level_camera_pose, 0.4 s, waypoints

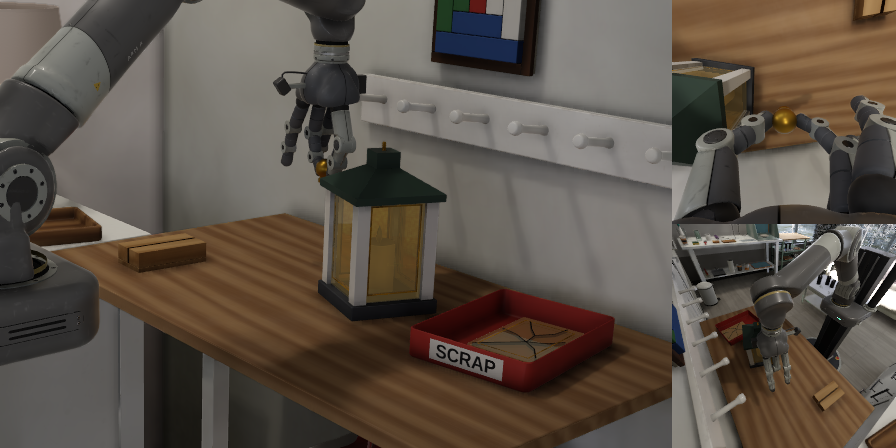R 0 366 1801, 0 100 1, -46 0 89, 27, tips 0 -26 175, 30 95 176, 0 24 177, -30 103 174. Camera 561, 1 25 97, 100 -4 0
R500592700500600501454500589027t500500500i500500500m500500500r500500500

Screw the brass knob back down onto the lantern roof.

R506580691500600500421500561011t500516494m500475490r500505496
